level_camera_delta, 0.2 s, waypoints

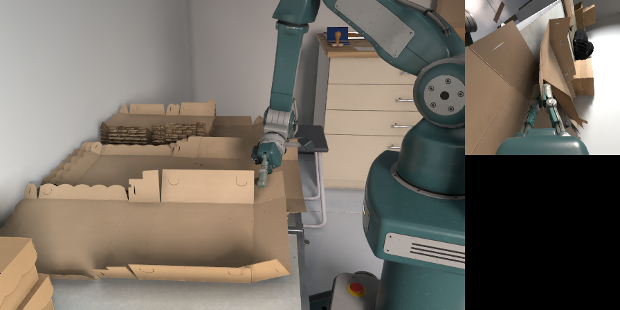R 61 431 765, -25 42 -87, -41 -86 -30, 0. Base. Camera 499, -1 43 90, 100 2 0

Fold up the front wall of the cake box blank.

R498499501496505483500 B500500500
